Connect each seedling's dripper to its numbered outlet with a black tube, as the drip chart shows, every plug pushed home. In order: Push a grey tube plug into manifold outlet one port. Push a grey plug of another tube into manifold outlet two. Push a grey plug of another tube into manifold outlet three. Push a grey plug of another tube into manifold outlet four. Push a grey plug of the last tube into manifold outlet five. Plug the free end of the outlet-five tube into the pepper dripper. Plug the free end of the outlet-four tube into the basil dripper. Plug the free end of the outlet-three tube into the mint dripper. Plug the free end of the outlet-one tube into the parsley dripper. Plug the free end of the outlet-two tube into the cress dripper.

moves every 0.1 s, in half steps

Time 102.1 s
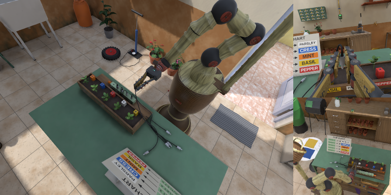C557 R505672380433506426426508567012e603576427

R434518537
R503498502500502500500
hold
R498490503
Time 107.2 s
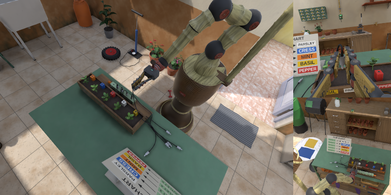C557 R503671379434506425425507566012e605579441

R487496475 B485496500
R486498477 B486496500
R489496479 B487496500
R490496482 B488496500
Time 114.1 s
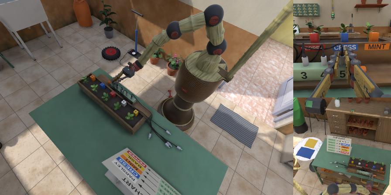C557 R462715422434499425425498566012e563628466

hold
hold
hold
hold
hold
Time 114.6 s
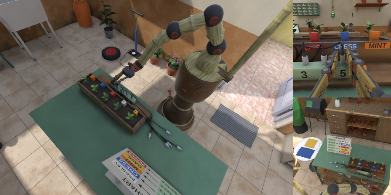C557 R462716421434500425425498566025e563627466

R503494502
hold
R507494507
R516494515500502500500
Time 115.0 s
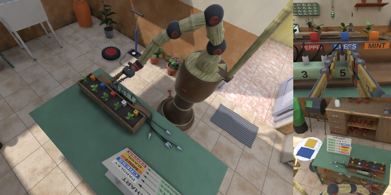C557 R462716422433500425425498567026e563627466

R534486533500506500500
R551474554500512500500
R570464542505510503500
R589460497511502505500
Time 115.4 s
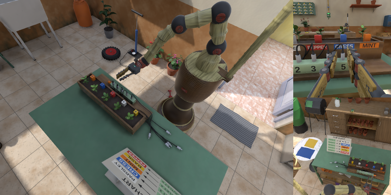C557 R474711430429501430430496571026e570619470

R595462451522492509500
R592468421534484514500
R588474409545480519500
R589476405553476524500
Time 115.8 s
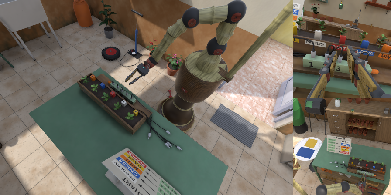C557 R492706415435513425425471560026e582604463

R589476405561472527500
R587476403566470527500
R587476403570464528500
R588478402575456528500
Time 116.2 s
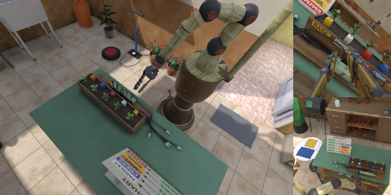C557 R508702397445535424425440527026e599588453

R587478403577448527500
R588478406579438529500
R583478410576430529500
R579480413575422528500
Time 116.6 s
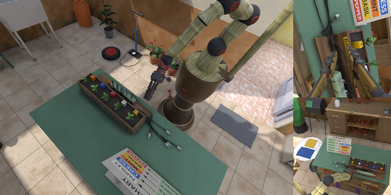C557 R528698376467568435447429453026e613573446

R568482418567420526500
R553484427555424521500
R543488435547430515500
R535492437541434514500
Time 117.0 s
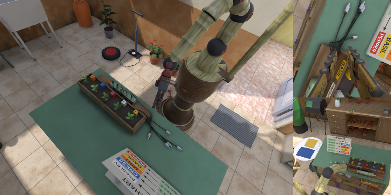C557 R539696361484587454493452412026e608558435

R531494437539434513500
R527496434537432512500
R514500421541422510500
R498506409546412510500
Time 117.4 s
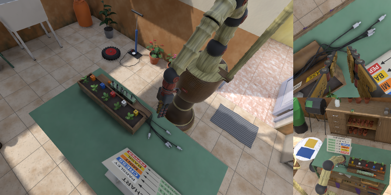C557 R543696348494596472537476410026e601555419

R474518399545414507500
R461532397537424505500
R461552416525446502500
R471564441513466499500
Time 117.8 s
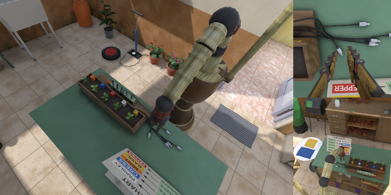C557 R536703327500600498579499439026e591571395

R487558473504484500500
R495540492
R502520504
hold
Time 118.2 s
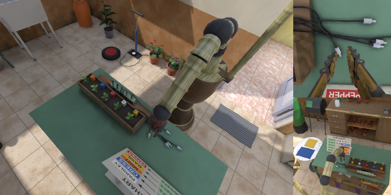C557 R535713323500600501583500445026e587580389

R499498502
hold
hold
hold
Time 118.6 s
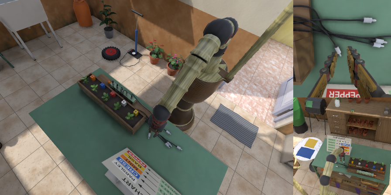C557 R535713323500600500583500445026e587580389

hold
R498496506
R498496506
hold
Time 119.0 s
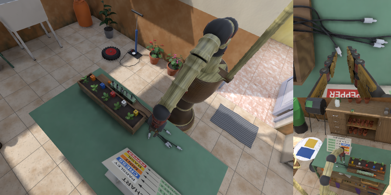C557 R534713324500600500583500445026e587580389

hold
R498504506501496498500
R495514508501488498500
R489530514507468497500
R486542519509450496500
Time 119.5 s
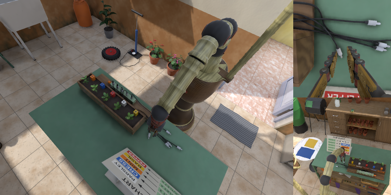C557 R533717325501600502589500454026e585583388

R487550518509452496500
R490550515506468499500
R496538510503484499500
R498522506500494500474
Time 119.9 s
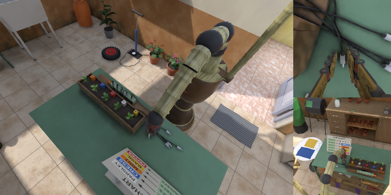C557 R531727327502600508597500478026e582590385

R501506503
hold
hold
hold
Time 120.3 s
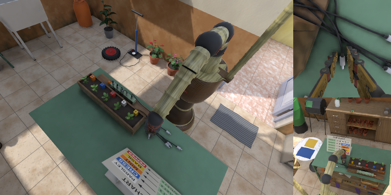C557 R531728327502600508598500478022e581591384

hold
hold
hold
hold
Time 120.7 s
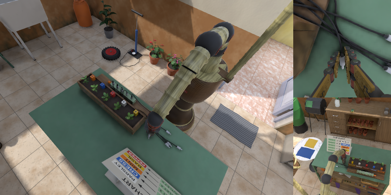C557 R531729327502600508598500478013e581591384

hold
R500482504
R500462507500502500500
R500430512497506501500
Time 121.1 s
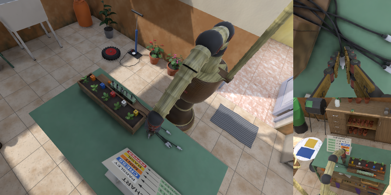C557 R531725327502600507597500478012e582589385

R503404521494514501500
R509384534483536501500
R519384545472562499500
R530404561463584495500
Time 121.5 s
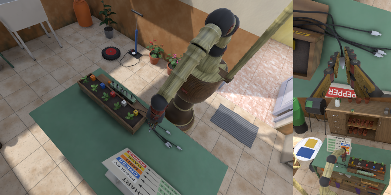C557 R533704333500600495589497454012e589570399

R536430570456594491500
R528454572455592486500
R513468570456584484500
R496478566458578481500
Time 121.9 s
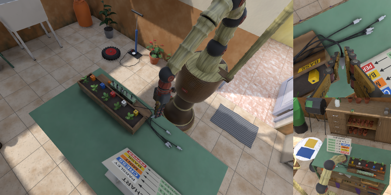C557 R538693347495593465543470415012e599556421

R482480566459574479500
R471480565457574478500e510496559
R462480568452576475500
R450480568446576473500
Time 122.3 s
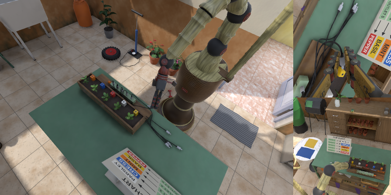C557 R533690360484580443489441420012e603555435

R439480570439578469500e497534550
R430478574432578462500
R418478581425576457500
R409476584421570457500
